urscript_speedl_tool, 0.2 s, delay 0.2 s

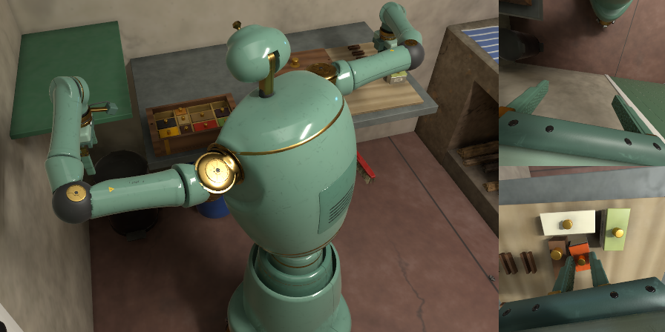R 497 1059 1563, 0 100 0, 41 0 -91, 25. L -442 896 912, 0 100 0, 18 0 -98, 110. Base. Camera 1124, -1 72 69, 100 2 0

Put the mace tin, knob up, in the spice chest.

speedl(in_tool([0.000, -0.001, -0.054, 0.00, 0.00, 0.00]), a=5) # right
rq_move(255) # right
speedl(in_tool([0.000, 0.000, 0.000, 0.00, 0.00, 0.00]), a=5) # left
rq_move(0) # left
set_base([0.000, 0.000, 0.00])
